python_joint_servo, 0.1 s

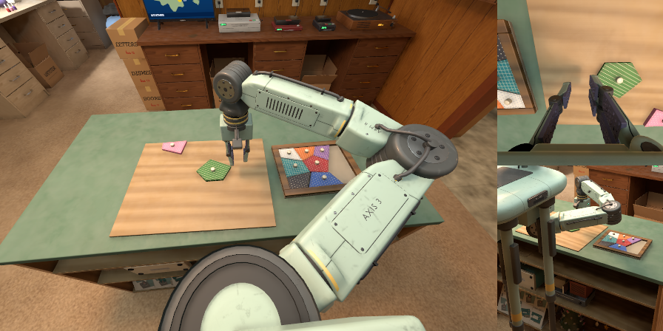R joints 62 98 -79 120 102 -96 60, 637 -10 90, 0 0 -100, 2 100 0, 31. Torso joints 619. Base. Head -5 51. Camera 232 -7 543, 63 -6 -78, -9 -100 0
arm.servo_j([1.083, 1.706, -1.378, 2.089, 1.783, -1.670, 1.049])
arm.gripper.move(0.031)
torso.move(0.619)
base.move(0.000, 0.000, 0.000)
head.move(-0.088, 0.889)

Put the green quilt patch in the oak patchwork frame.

arm.servo_j([0.944, 1.715, -1.388, 2.069, 1.783, -1.661, 1.029])
